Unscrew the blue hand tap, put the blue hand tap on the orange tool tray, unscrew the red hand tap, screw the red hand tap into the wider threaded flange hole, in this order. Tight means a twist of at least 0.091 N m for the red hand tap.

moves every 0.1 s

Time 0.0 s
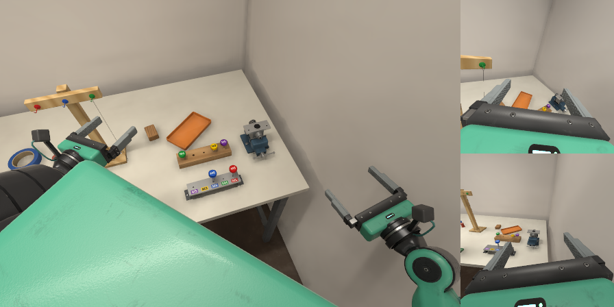C555 R572632325461515591588477541110e588654187 L427623359539509592592490462110e420643221

R500499499 L500499499500500500460
L504502499499502502460
L510507500497504506460
L517512501495507509471
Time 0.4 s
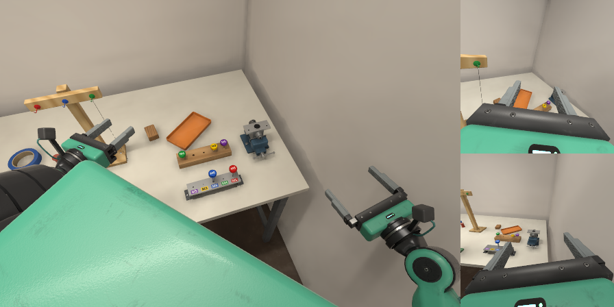C555 R572632325461515591588477541110e588654187 L429625359541513590591493460069e418643222

L523516502493509512500
L524519502492510513500
L525519502492510513500
L525518501492510514500
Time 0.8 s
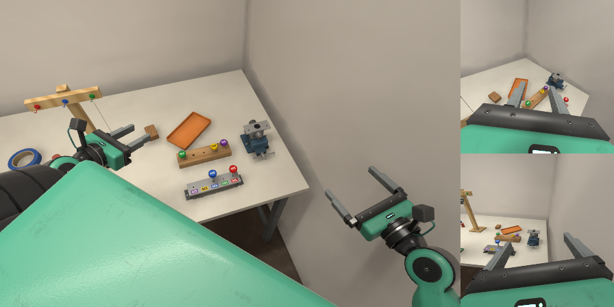C555 R572632325461515591588477541110e588654187 L441634361550533580584505445050e410642228

L524518501492510514500
L524518501492511514500
L524518501492511514500
L523519501492510514500
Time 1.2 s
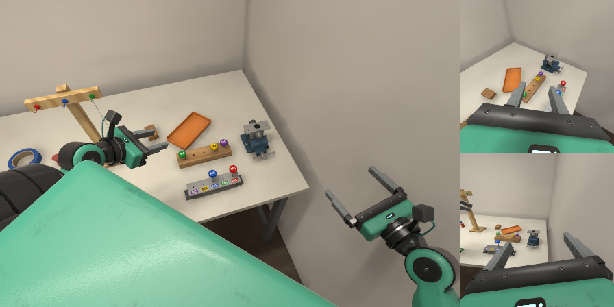C555 R572632325461515591588477541110e588653187 L452643362552553566572514432050e402643239

L523518501492510513500
L523518500492510513500
L522518500493510514500
L522519500492511514500
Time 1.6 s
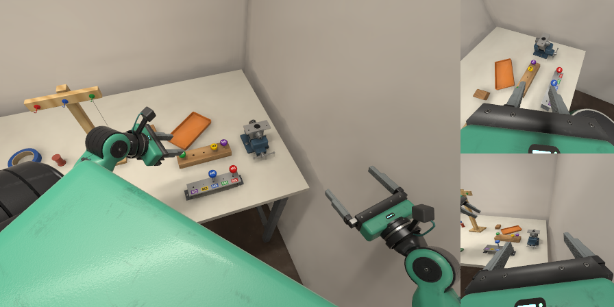C555 R572632325461515591588477541110e588654187 L462651362549571551557519420050e398644254

L521518500492511513500
L521518500492510513500
L520519500492510514500
L520519500492510514500
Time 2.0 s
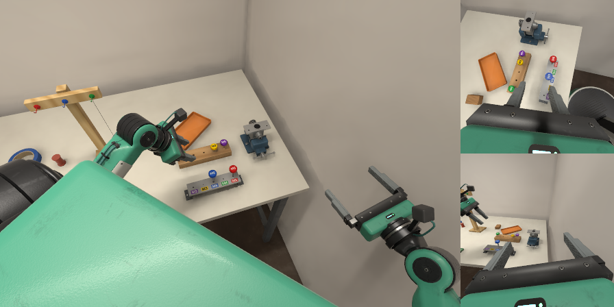C555 R572632324461515591588477541110e588653186 L471660363539585534539518410050e396643272

L520519500492510514500
L519519500492510513500
L518520500492510513500
L517520499492510513500
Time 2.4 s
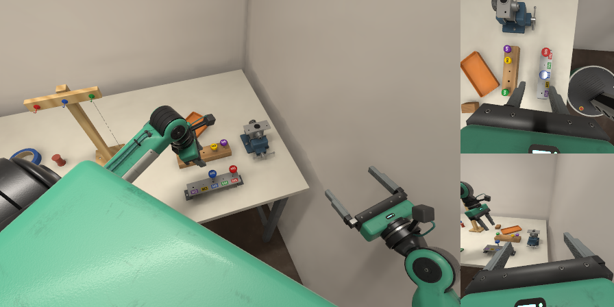C555 R572632324461515591588477541110e588653186 L479670363525595518522513403050e401644289

L516521500492511514500
L515521500493510513500
L513522500493510513500
L510520499493509512500
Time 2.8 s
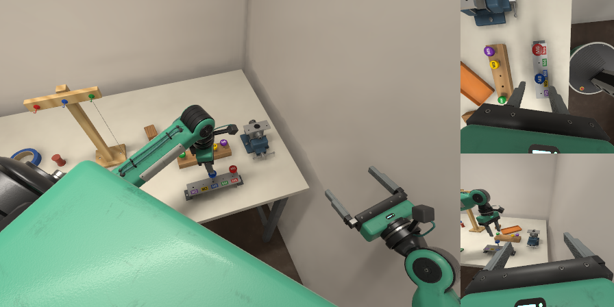C555 R572632324461515591588477541110e588653186 L485680364506600504504504400050e410644303

L507516499494507509500
L503509499497504505500
hold
hold
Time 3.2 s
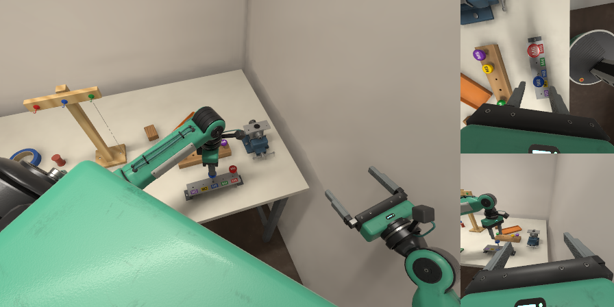C555 R572632324461515591588477541110e588653186 L486684364500600500499500400050e415644307

hold
hold
L501499499
hold
L501499498
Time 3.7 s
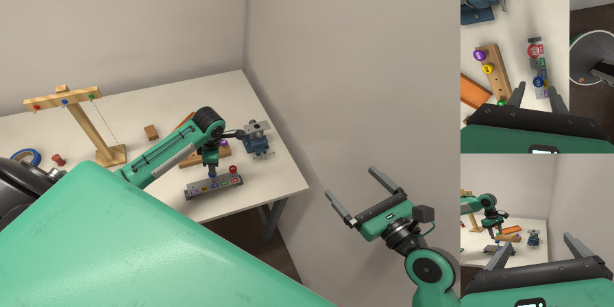C555 R572632324461515591588477541110e588653186 L487683364500600500499500400050e415644307

hold
L500499498
hold
hold
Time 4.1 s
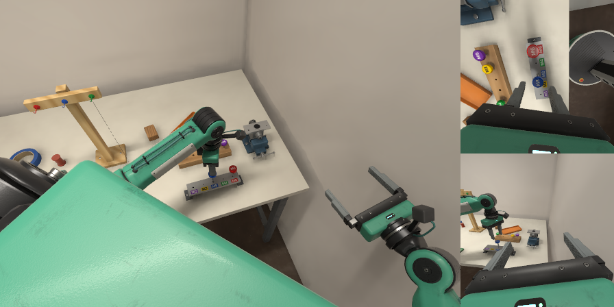C555 R572632324461515591588477541110e588653186 L487683363500600500499500400050e415644307

L500499499500523500494
L500499499500545500500e482480522
L499499500500552500500
L499499500500553500500
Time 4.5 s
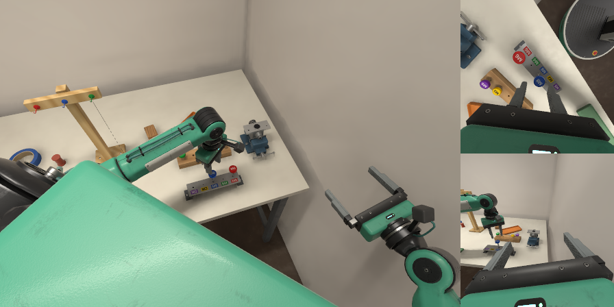C555 R572632324461515591588477541110e588653186 L487684363500600500440500420044e409637314

L500500499500554500500
L500499499499554500500
L500499499499554500500
L500499499500553500500
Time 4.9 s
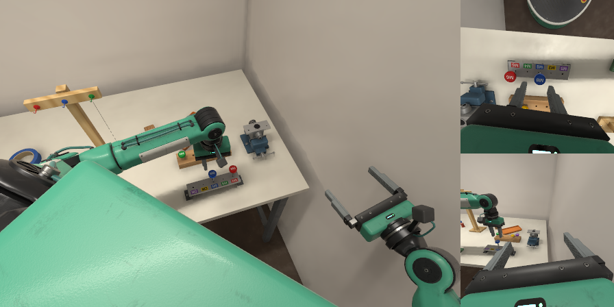C555 R572632324461515591588477541110e588653186 L487684363500600500401500490044e404629322

L500500499500554500500
L500501499500550500500
L498509499500536500500
L497517498500521500500
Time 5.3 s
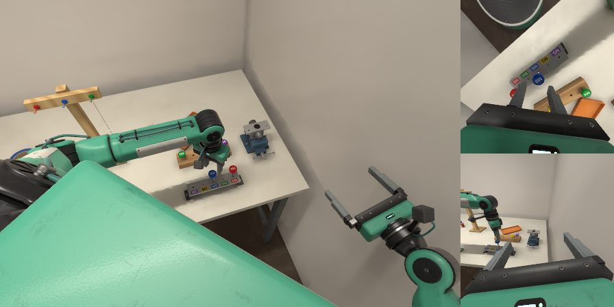C555 R572632324461515591588477541110e588653186 L486687363500600501414500551044e401623327

L497521498500514500500
L498521498500512500500
L498517498500510500500
L498512499500507500500
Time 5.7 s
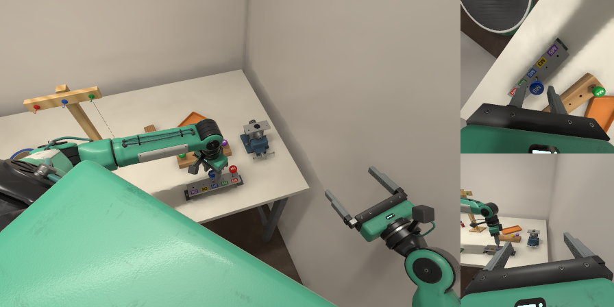C555 R572632324461515591588477541110e588653186 L485696363500600500424500565044e402623326

L499505499
L500501498500501500500
hold
L500499499500500500460
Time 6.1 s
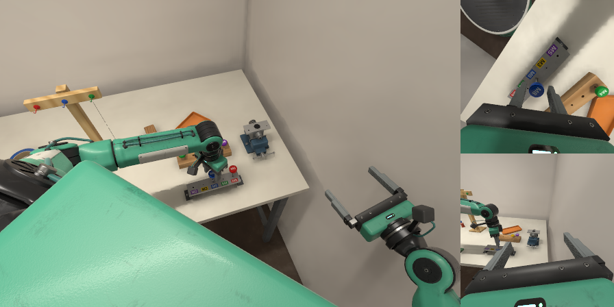C555 R572632324461515591588477541110e588653186 L485697363500600500426500567044e402624326

L500499499500500500460
L500499499500500500461
hold
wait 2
L499498500501477500500e501504497
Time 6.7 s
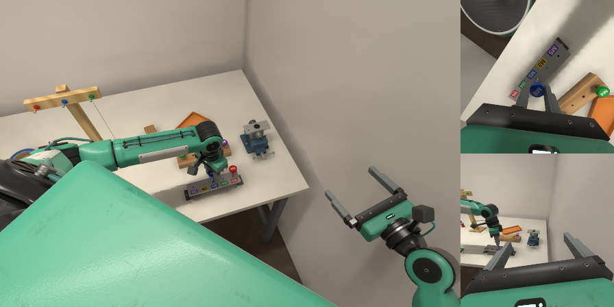C555 R572632324461515591588477541110e588653186 L486697362500600500426500567029e402624326

L499498500501455500500
L499497500500446500500
L499497500500445500500
L500496499500446500500
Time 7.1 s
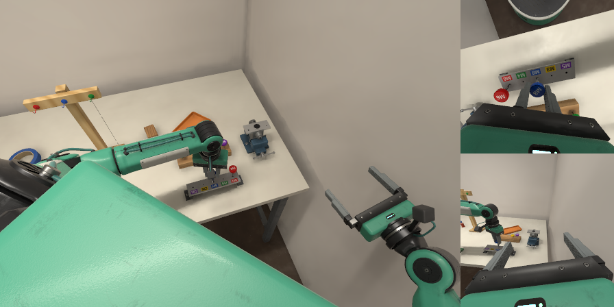C555 R572632324461515591588477541110e588653186 L485697362500600500400500499029e403630320

L500496499501446500500
L500496499501446499500
L500496499501446499500
L501496499500446499500
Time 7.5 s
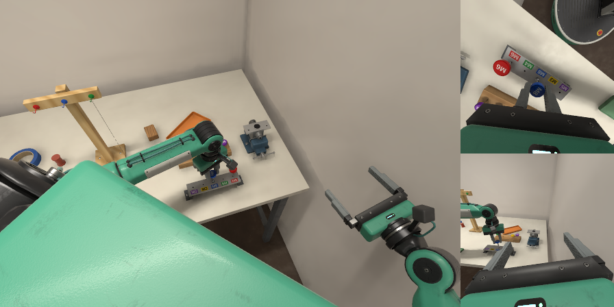C555 R572632324461515591588477541110e588653186 L485696362500600500432500426029e408638311

L501496499500446500500e517518480
L501497499501446500500e519518480
L501497499501450500500
L501497499500469499500
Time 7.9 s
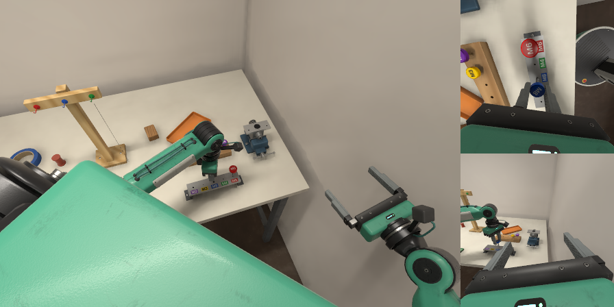C555 R572632324461515591588477541110e588653186 L485696363500600500498500400029e416647302

L501497499500490499500
hold
hold
L501497500500523500510
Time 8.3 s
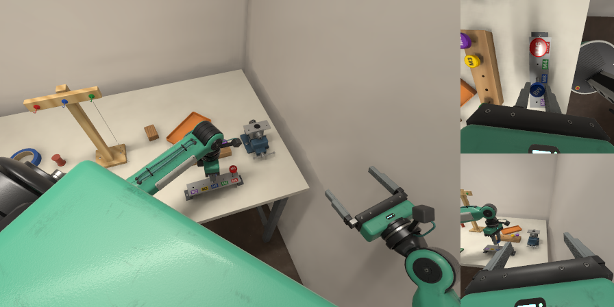C555 R572632324461515591588477541110e588653186 L485696363500600500516500401029e417648300

L501498500500545500500
L501498500500552500500e479479526
L500501499500552500500
L499501499500553500500
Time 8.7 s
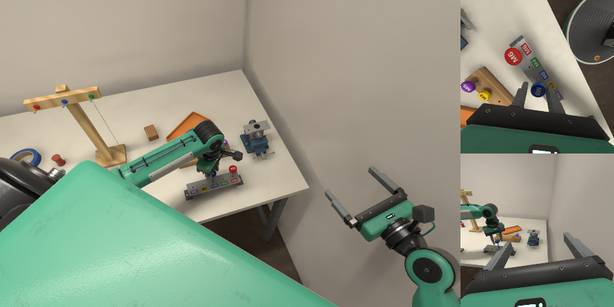C555 R572632324461515591588477541110e588653186 L486696363499600500456500410039e409640310

L499500498500552500500
L499499499499551500500
L499499499499552500500
L500499500500552500500
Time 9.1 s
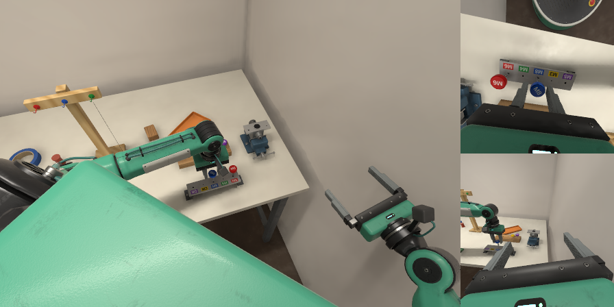C555 R572632324461515591588477541110e588653186 L485697363500600500402500478039e404632318

L500499499500552500500e494481519
L500499499500552500500
L500498499500552500500
L500499499499552500500
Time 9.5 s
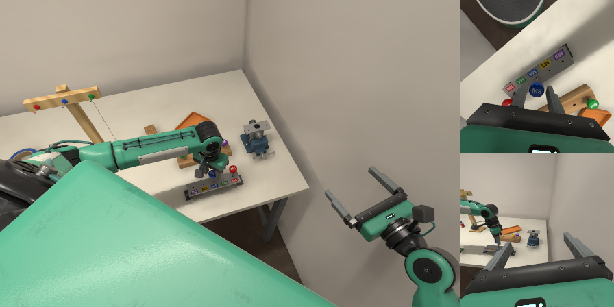C555 R572632324461515591588477541110e588653186 L486697363500600501416500554039e402624325

L500499499499552500500
L500498500500552500500
L500498499500552500500
L500499499500551500500
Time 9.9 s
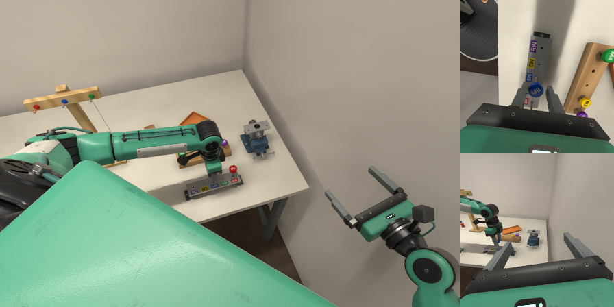C555 R572632324461515591588477541110e588653186 L485697363500600500479500598039e401618331

L500499498500552500500
L500499499501553500500
L500499499501552500500
L500498499500552501500
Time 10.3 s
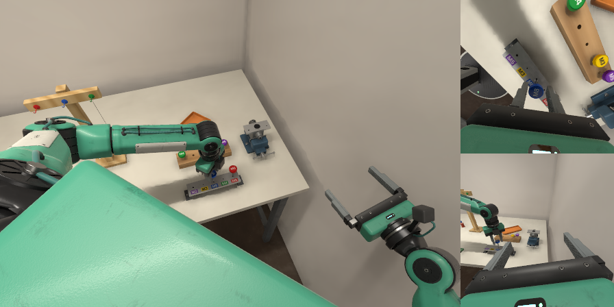C555 R572632324461515591588477541110e588653186 L485697363500600500547499588039e401613335

L500498499500552501500
L500499500500552500500e502487511
L500499499500551500500
L500498499500551500500
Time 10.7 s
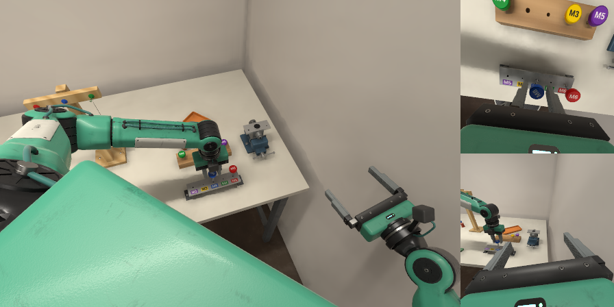C555 R572632324461515591588477541110e588653186 L485697363500600500598500520039e401608339

L500499499500552500500
L500499499500552500500
L500499499500548501496
L500499499500530500500
